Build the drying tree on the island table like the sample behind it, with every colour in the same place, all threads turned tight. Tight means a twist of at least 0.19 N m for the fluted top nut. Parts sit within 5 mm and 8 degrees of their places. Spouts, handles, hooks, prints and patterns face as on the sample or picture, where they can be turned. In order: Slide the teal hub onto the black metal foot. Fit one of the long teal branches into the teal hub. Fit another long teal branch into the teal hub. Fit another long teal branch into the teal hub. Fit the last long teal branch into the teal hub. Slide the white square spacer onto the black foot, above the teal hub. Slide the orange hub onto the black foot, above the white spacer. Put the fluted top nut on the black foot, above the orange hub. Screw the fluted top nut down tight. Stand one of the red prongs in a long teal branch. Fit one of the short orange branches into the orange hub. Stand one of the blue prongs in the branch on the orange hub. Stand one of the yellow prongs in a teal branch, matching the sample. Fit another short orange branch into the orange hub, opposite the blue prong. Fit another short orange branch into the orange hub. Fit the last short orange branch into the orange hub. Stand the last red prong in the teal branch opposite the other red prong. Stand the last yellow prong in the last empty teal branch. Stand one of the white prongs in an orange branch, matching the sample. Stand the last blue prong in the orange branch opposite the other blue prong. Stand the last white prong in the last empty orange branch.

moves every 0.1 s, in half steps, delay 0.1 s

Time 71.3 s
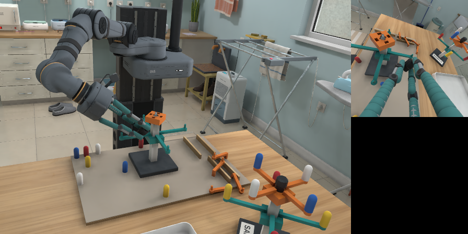C525 R485606453583552517555421474027e434539491

R504466551488488464500
R511468553488490464500
R515474551488492464500
R520478553488492464500
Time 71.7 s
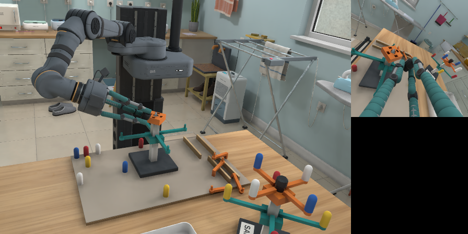C525 R487599465593531520534407486027e429540495

R524484554487494463500
R525488553486494464500
R521502543488496470500
R515514530491498476500
